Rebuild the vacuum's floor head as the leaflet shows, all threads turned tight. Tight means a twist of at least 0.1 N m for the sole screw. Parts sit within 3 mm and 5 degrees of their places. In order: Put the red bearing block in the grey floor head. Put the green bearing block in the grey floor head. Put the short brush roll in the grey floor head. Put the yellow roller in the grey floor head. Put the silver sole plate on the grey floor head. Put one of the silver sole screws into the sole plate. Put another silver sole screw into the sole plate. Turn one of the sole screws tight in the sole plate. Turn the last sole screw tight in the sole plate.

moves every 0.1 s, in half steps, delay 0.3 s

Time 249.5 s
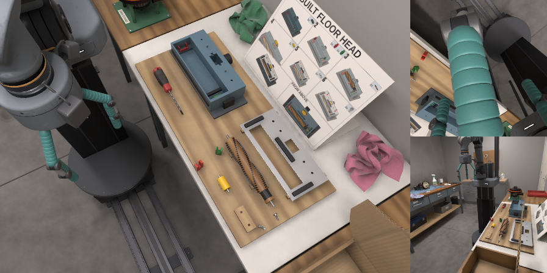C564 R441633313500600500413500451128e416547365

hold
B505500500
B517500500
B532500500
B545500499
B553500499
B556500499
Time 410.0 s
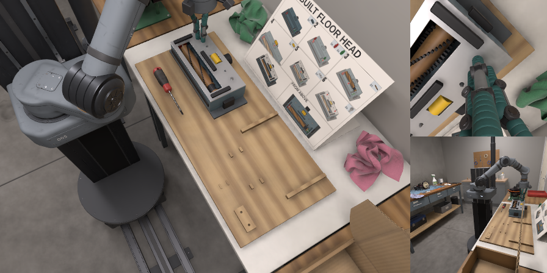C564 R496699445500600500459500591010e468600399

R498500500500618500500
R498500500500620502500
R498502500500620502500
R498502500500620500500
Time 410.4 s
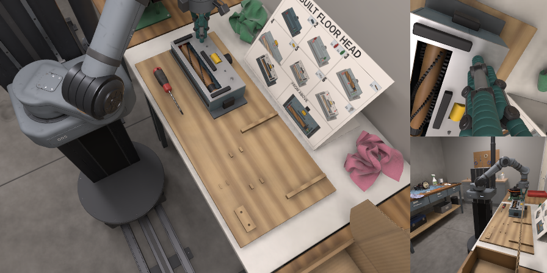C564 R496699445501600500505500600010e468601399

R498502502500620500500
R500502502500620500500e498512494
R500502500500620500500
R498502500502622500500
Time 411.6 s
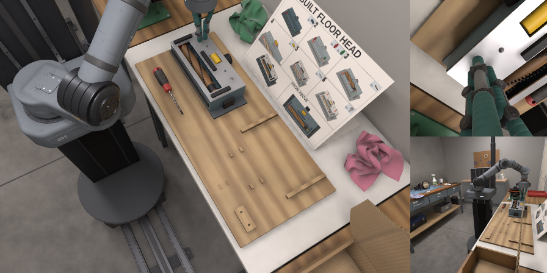C564 R496699445501600500539500408010e467605397

R498502500500622500500
R498502500500622500500
R498502500500622500500
R500502500500620500500
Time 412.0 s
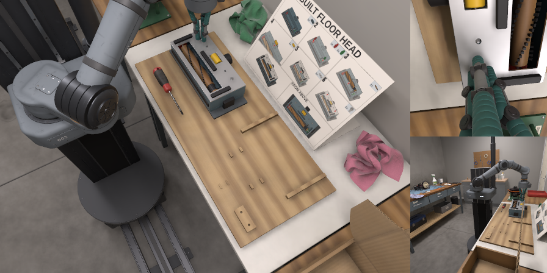C564 R496699445500600500462500407010e467607397

R500502502500620500500
R498502500500620500500
R498502500500620500500e494522496
R500502502500612500500
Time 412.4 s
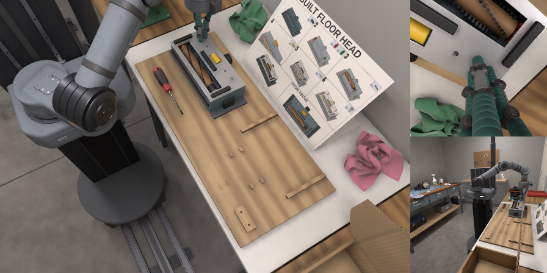C564 R496699445500600500401500484010e467609396

R500502502500570500500
R500502500500526500500
hold
hold
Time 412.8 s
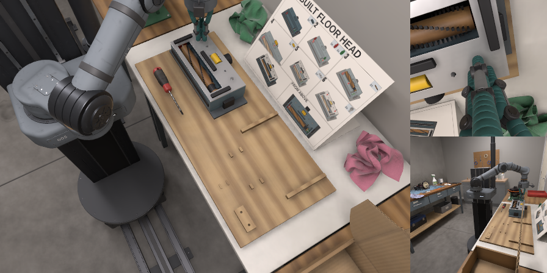C564 R496699445500600500417500556010e466613395

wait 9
R498502500500500500512
hold
hold
hold
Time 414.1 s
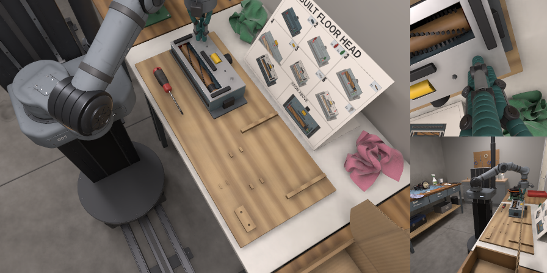C564 R496699445501600500424501565010e466613395

hold
hold
hold
hold
R502498498
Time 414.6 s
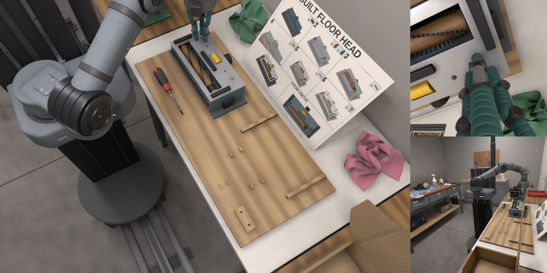C564 R496698445501600500424500565021e466613395

R502494498500494500479
R502492500500462500500
R502492500500426500500
R502496502500404500500
R500500500500400500500
R500500500500398500500
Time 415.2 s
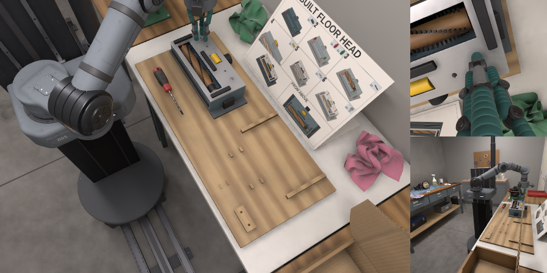C564 R496698445500600500417500556017e466612395

R500502500500404500500
R500506500500440500500
R500508500500480500500
R500510500
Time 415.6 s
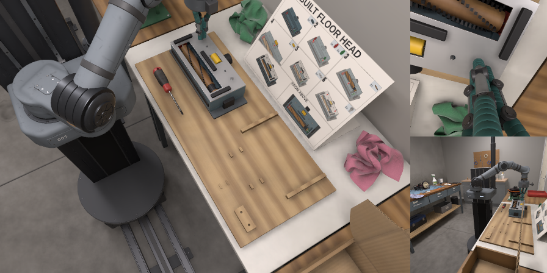C564 R496697445500600500400500496002e466609396

R500512500
R500516500
R500520500
R500522500
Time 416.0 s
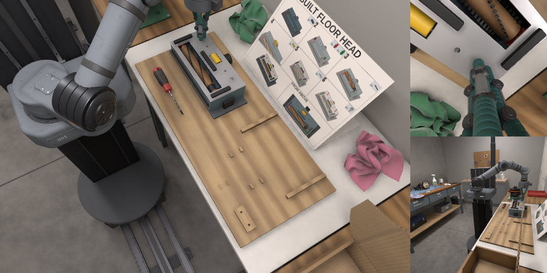C564 R496698445500600500408500460002e466609396

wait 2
R500524498
R498528496
R498530494
R496532494
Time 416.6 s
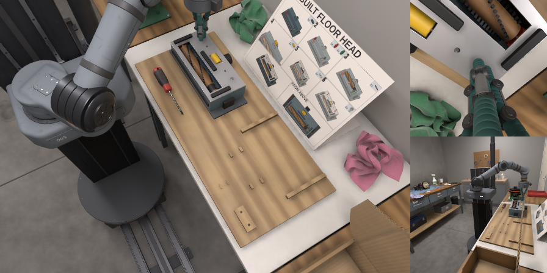C564 R496698445501600501408501460002e466609396

hold
R496534494
hold
hold
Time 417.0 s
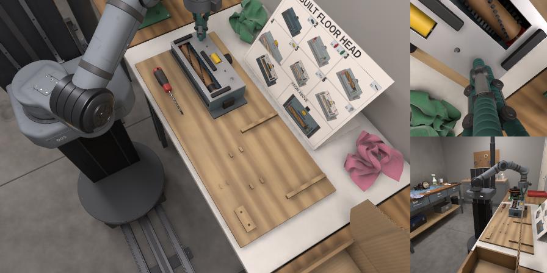C564 R496698445502600501408502460002e466609395

R496536494
R498538494496506504500
R498540494496536504500
R498540494496568504500
R496540494496586504500
R496540494498594504500
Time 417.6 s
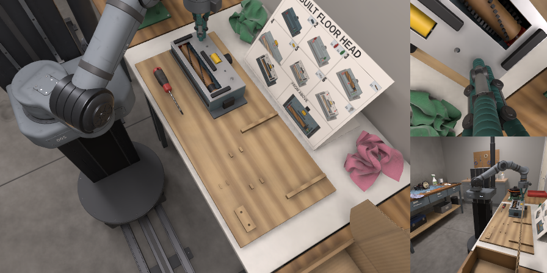C564 R496698445502600502408502460002e466609395

R496540494498596504500e498536498
R496540494496588504500
R494540496496556504500
R494540496496522504500
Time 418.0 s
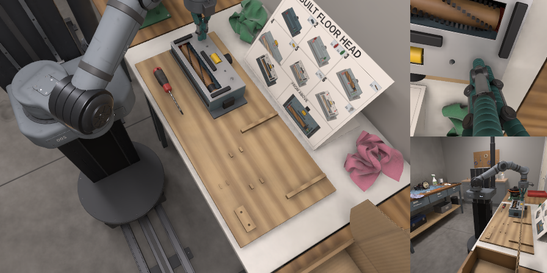C564 R496698445502600502402501518002e466610395

hold
hold
R496528500
R496516502
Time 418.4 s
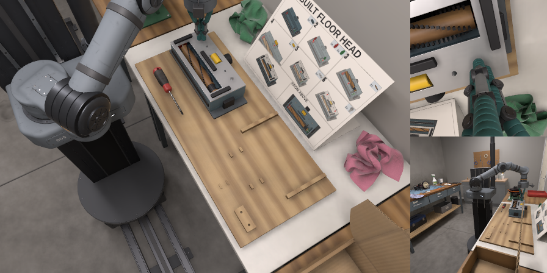C564 R496698444502600502417501556002e466613394

R498504502
R498492502500502502516
R498484502500502500500
R500482500
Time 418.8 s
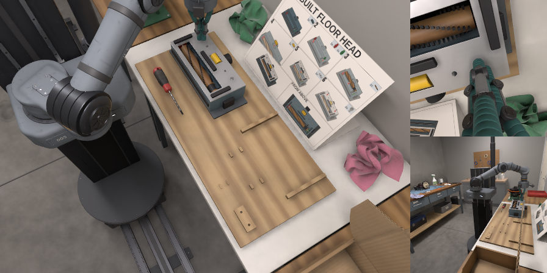C564 R496698444501600501417500556002e466613395

R500490500
hold
hold
R506494492500478500500
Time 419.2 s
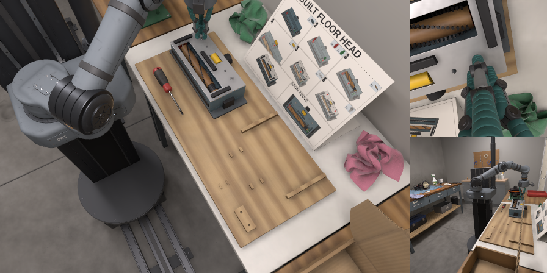C564 R496695445500600500418500557017e466611395

R512486480500452500500
R516482472500430500500
R516484468500414500500
R518486468500404500500
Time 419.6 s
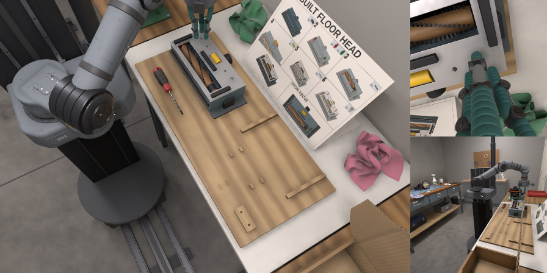C564 R496695444500600499414500551022e466610395

R518488468500398500500
R516488470500398502500
R516490472500398502500
R516492474500398500500
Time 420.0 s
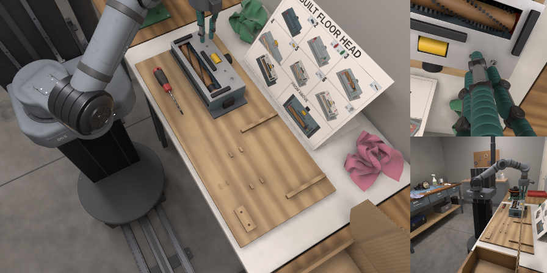C564 R500691438501600500400501493022e467605390

R514494474500398500500
R514496474498398500500
R514496476498398500500
R514496476500398500500
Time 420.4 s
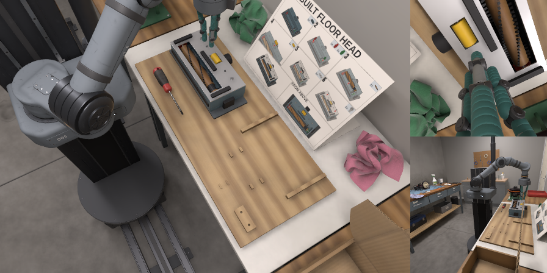C564 R504689432500600500433500425022e468601386

R514496474500398500500
R514498474500398500500
R514500476500398500500e504500484
R514500476500398500500
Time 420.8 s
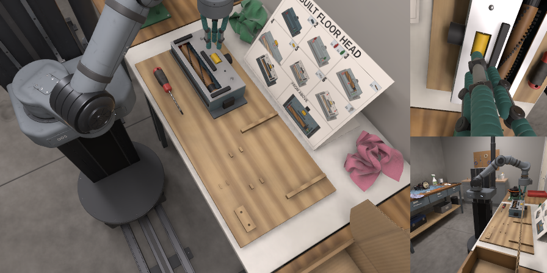C564 R507688426500600500504500400022e469598383

R512500474500398500500
R514500474500398500500
R516502474498396500500
R514504474498398500500
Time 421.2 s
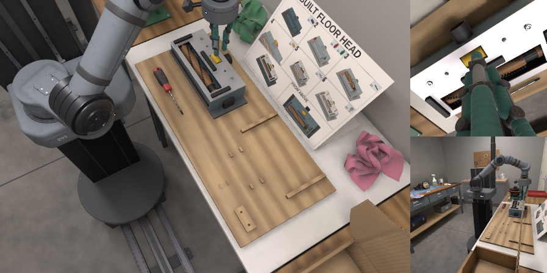C564 R510687421501600500572500431022e470597379

R514504474500398500500
R514506474500398500500
R516508472500398500500
R516510472500398500500
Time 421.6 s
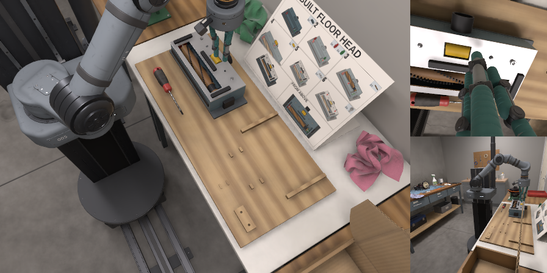C564 R513688415500600500600500500022e472595377

R516514470500398500500
R516518468498402500500
R518520468498406500500
R514520474500424500500
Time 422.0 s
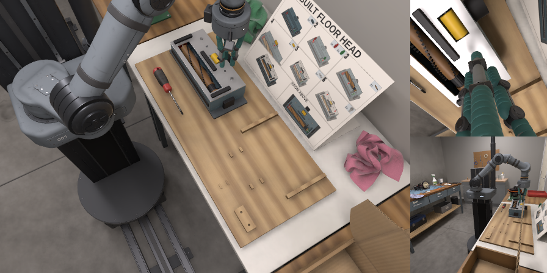C564 R516689409500600501572500570022e474595373

R512520480500446500500
R506512488500470498500
hold
hold
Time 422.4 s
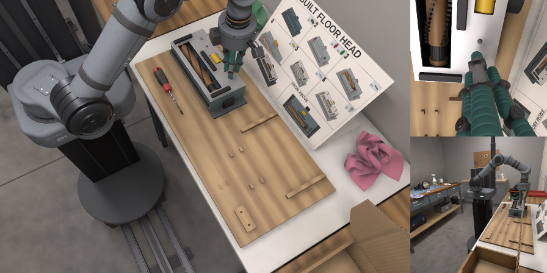C564 R520693403499600500513500599022e476596371

hold
hold
R498512500500494500497
R498520500500490502478
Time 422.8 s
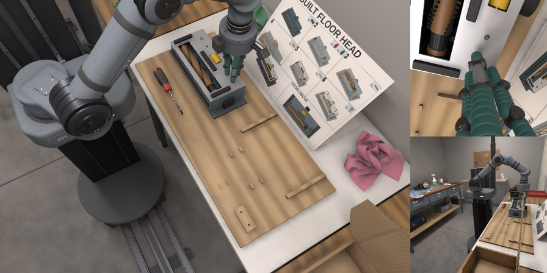C564 R521695401500600500500500600022e477596370

R498516500
R502504502500498500500
hold
hold
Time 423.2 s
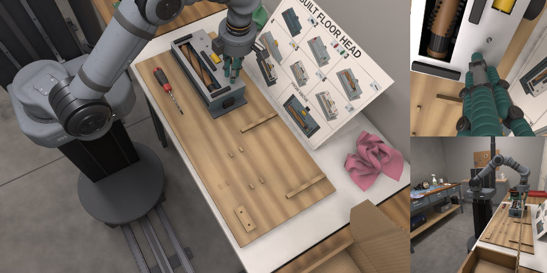C564 R520696401500600500497500600019e477598371

hold
hold
hold
R500504502
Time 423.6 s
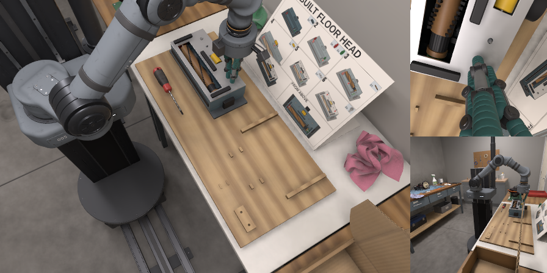C564 R520697401499600500495500600010e478598371

R500506504500508500500
R500506504500550500500
R500506504500594500500e496508496
R500506502500616500500
R500506502500620500500
R500506504500622500500
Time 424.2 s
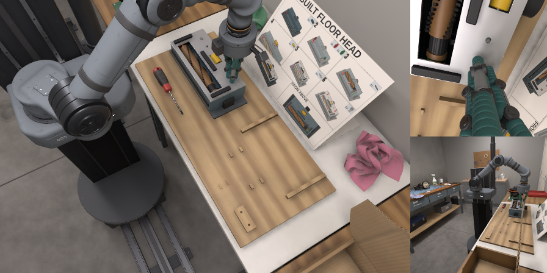C564 R520697401500600500510500599009e478598371

R500506504500622500500
R500504504500622500500
R500502504500620500500
R500502504500620500500e496512496
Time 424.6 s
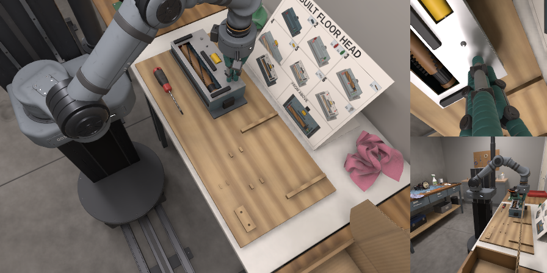C564 R520697401500600500583500556009e477599370

R500500504502622500500
R500498504502620500500
R500498504500620500500
R500498504500622500500
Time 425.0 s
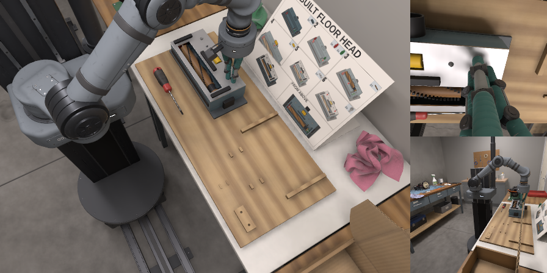C564 R520698401500600499595500470009e477600370

R500498504500622498500
R500498504500620498500
R500498504502620498500
R500498504502620500500
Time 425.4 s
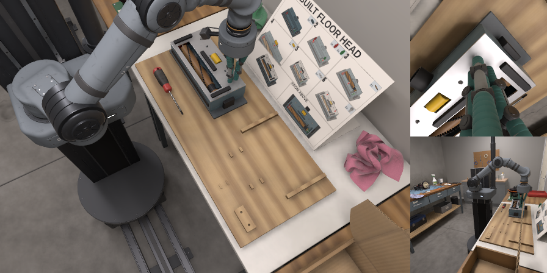C564 R520698401500600499546499411009e477601370

R500498504500620500500
R500498504500620500500e496510496
R500498504500622498500
R500498504500622498500
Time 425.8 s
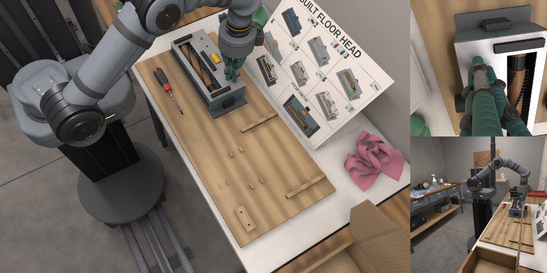C564 R520698401500600499459499409009e476602369

R500498504500620498500
R500496504500620498500
R500496502500620500500
R500496502500622500500e498512496
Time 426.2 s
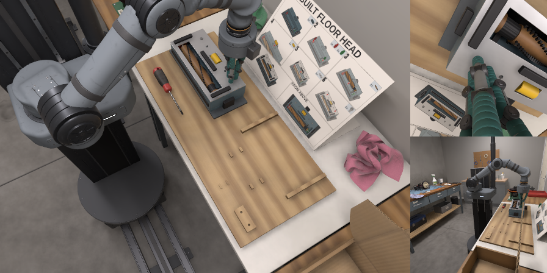C564 R520698401500600499401499487009e476604369

R500496502500614498500
R500496502500570498500
R500496502500524500500
R500496502500504500500
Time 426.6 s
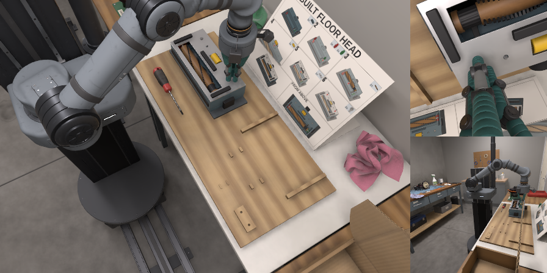C564 R520698401499600499428500570009e475606368

hold
hold
R500496502502500500510
R500496502502500500509
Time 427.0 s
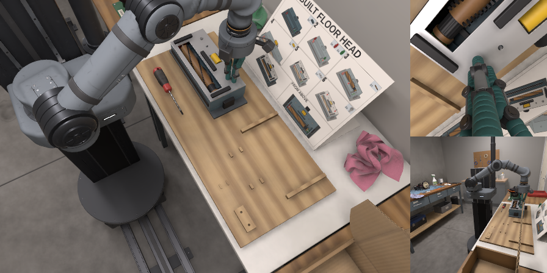C564 R520698401500600499453500588009e475607368

hold
hold
R500502498498492500500
R500502498500450500500
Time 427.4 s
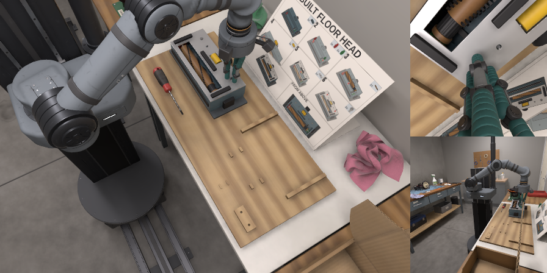C564 R520697402500600500453500588018e475606368

R500500500500404500500
R500500500500384500500
R500502500500380500500
R500500500500380500500
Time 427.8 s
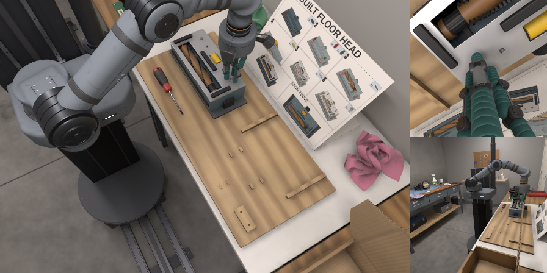C564 R520697401500600500432500574019e475606368

R500498498500380500500
R500500500500382500500
R500500500500380500500
R500500500500380502500
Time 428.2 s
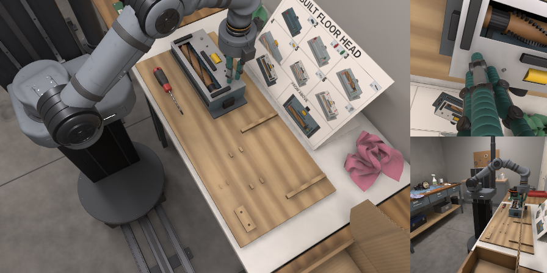C564 R520697401500600500400500493019e475604369

R500500500500380502500
R500500500500382500500e500502500
R500500500502380500500
R498500500502380500500
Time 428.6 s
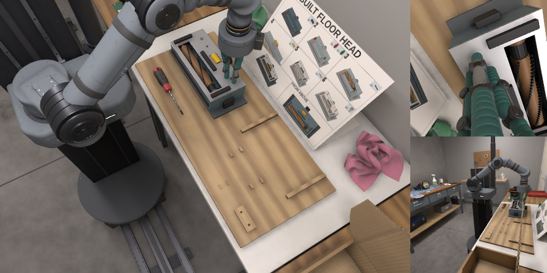C564 R520697401500600499443499418019e476602369

R500500500500380500500
R502500500500380500500
R500500500500380500500
R500500500500382500500
